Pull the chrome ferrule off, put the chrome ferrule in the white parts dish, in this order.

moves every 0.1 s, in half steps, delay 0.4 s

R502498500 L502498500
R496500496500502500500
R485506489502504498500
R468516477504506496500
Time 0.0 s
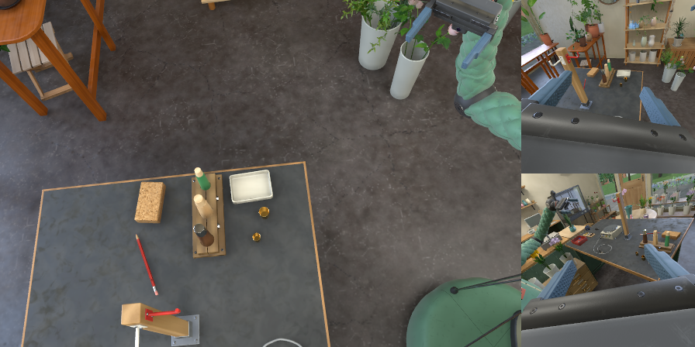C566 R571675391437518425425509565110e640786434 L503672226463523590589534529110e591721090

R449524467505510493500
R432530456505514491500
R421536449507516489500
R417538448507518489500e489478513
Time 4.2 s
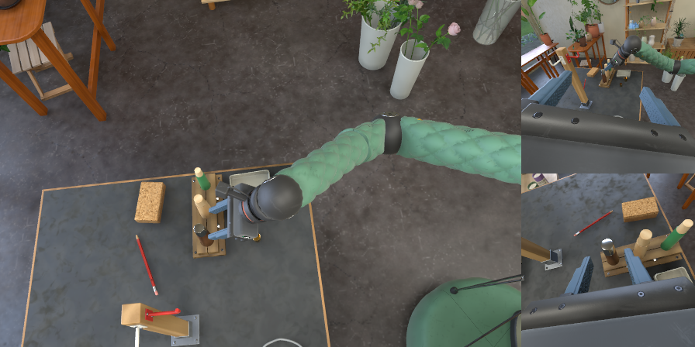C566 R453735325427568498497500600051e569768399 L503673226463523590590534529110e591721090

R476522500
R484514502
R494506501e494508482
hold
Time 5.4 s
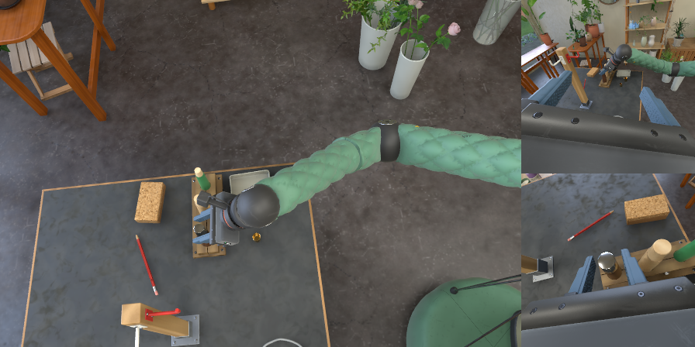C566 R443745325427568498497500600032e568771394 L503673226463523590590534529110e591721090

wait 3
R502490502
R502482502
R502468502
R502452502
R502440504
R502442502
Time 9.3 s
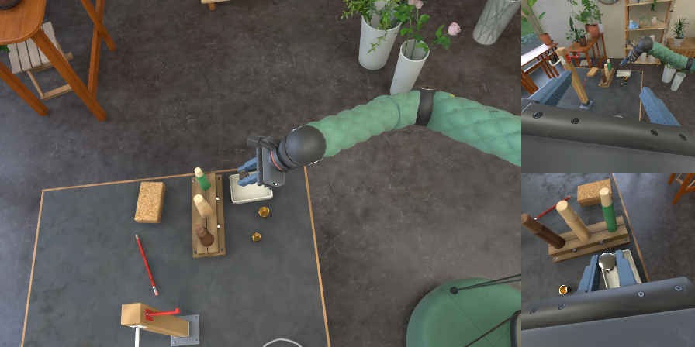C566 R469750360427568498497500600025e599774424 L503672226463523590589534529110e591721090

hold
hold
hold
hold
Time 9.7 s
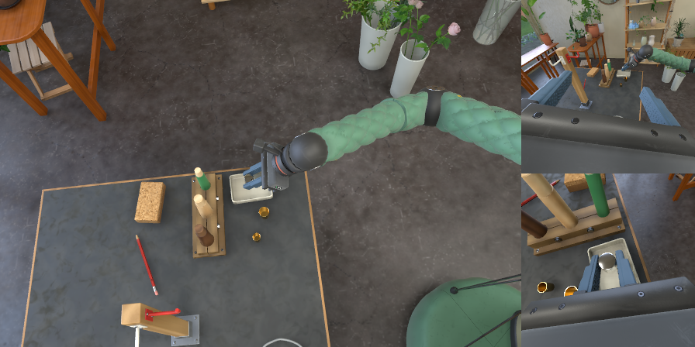C566 R470761362427568498497500600025e606779425 L503673226463523590590534529110e591721090

hold
hold
R500496500
hold
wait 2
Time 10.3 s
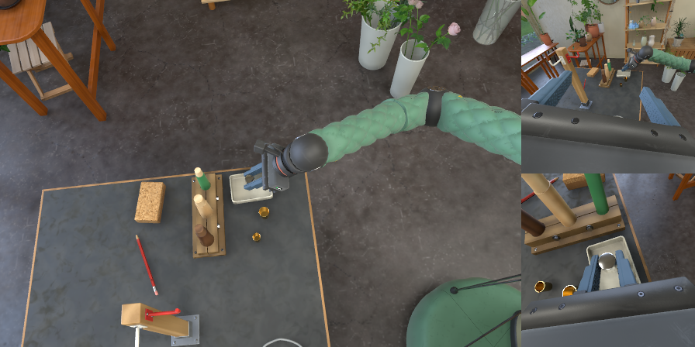C566 R470761362427568498497500600025e606779425 L503673226463523590590534529110e591721090

R502506504
R502514504
R502524504
R500528502
R502526502
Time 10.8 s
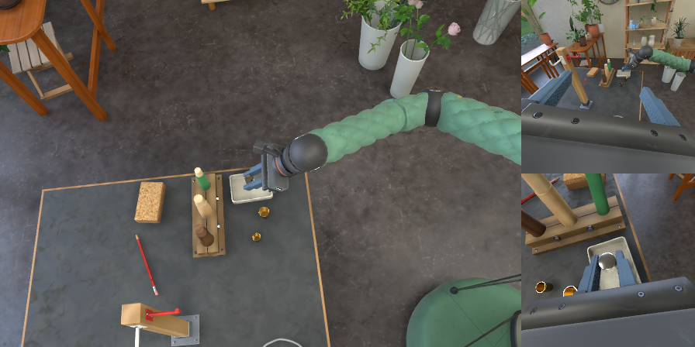C566 R470761362427568498497500600025e606779425 L503673226463523590590534529110e591721090

R502520502
R502512502
R502508502
R502504502
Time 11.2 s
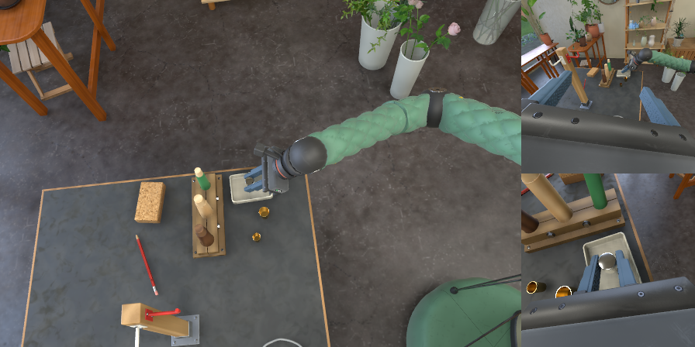C566 R470766362427568498497500600025e608780425 L503673226463523590590534529110e591721090

hold
hold
R502502502500500500512
hold
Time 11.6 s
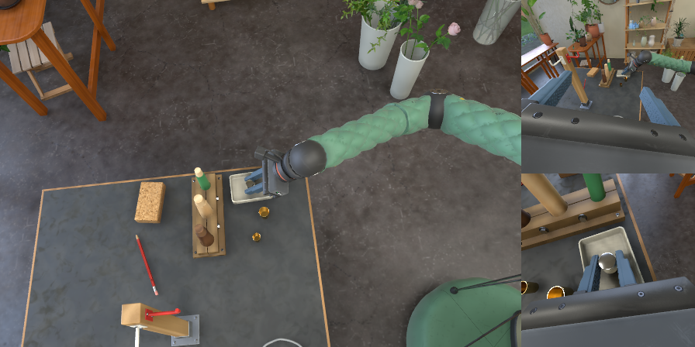C566 R470770362427568498497500600025e609782425 L503673226463523590590534529110e591721090

hold
hold
R506490499
R510478501
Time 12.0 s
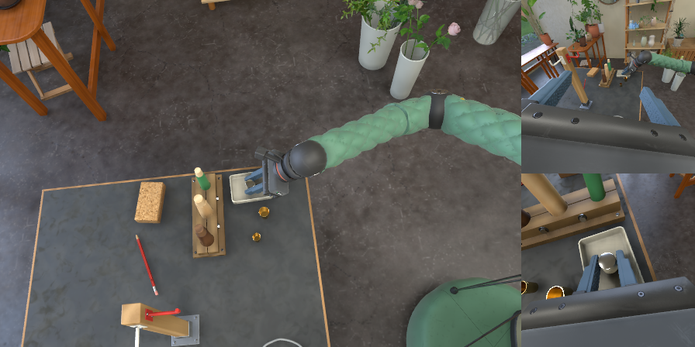C566 R470770362427568498497500600036e609782425 L503673226463523590590534529110e591721090

R516462502
R524446504
R534432503500500498500
R545418504
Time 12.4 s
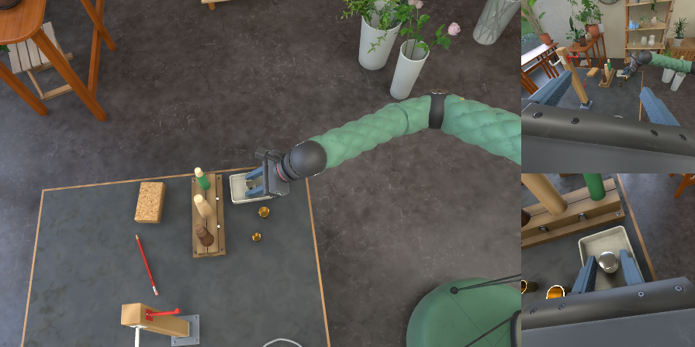C566 R471770362427568498497500600037e609782425 L503673226463523590590534529110e591721090

R547416504500500496500
R542426502
R534442503500498498538
R524460504
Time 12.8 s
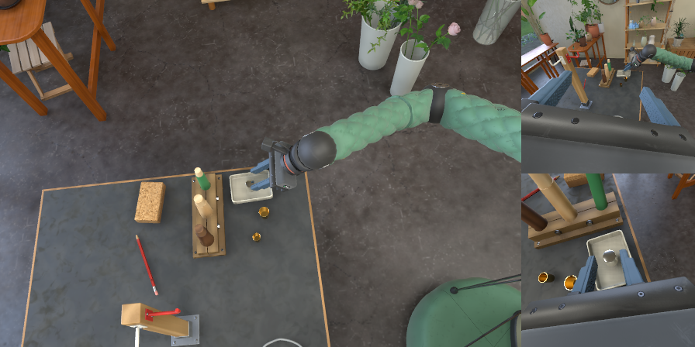C566 R476757362427569498497500600037e609778427 L503673226463523590590534529110e591721090

R516478502
R508490501
hold
hold
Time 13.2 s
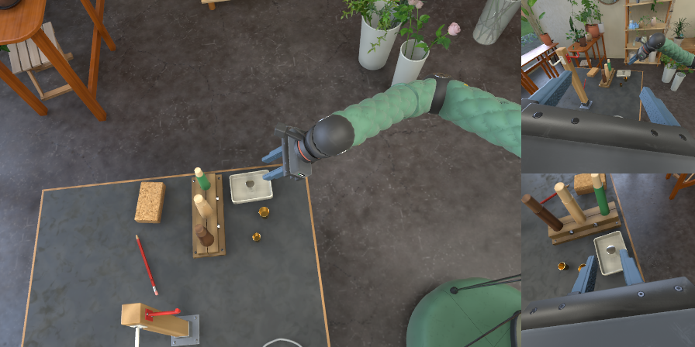C566 R485743363428570497496500600045e607771431 L503673226463523590590534529110e591721090

hold
hold
hold
hold
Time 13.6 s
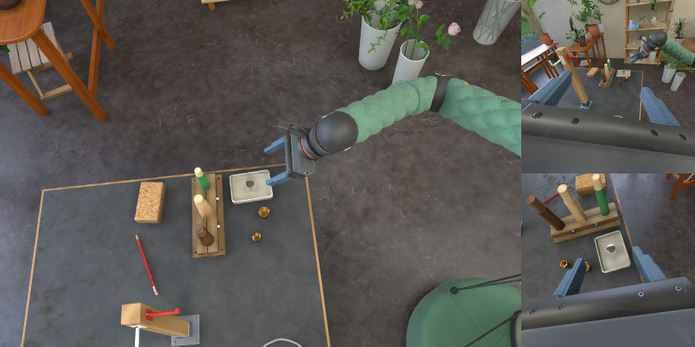C566 R486741363429570497496500600075e607770432 L503673226463523590590534529110e591721090

hold
hold
hold
hold
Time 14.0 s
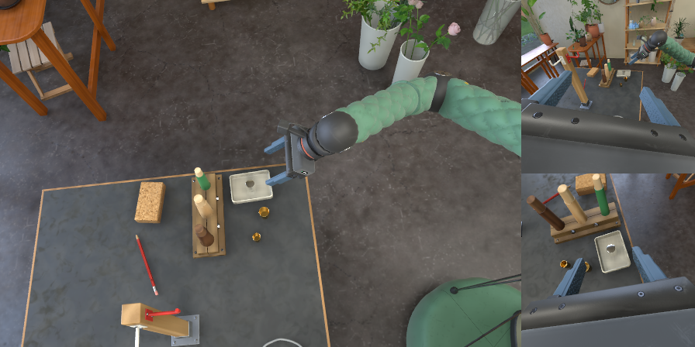C566 R486741363429570497496500600075e607770432 L503673226463523590590534529110e591721090

hold
hold
hold
hold
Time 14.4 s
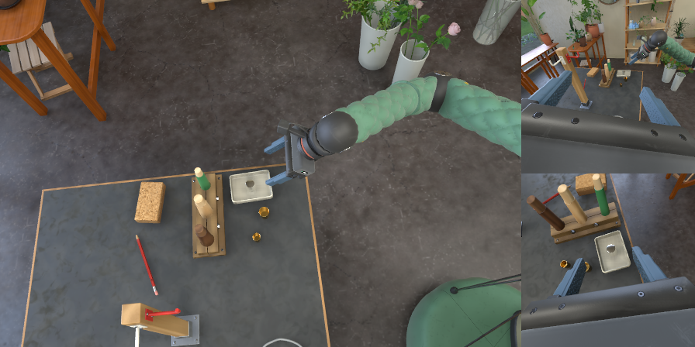C566 R486741363429570497496500600075e607770432 L503673226463523590590534529110e591721090

done
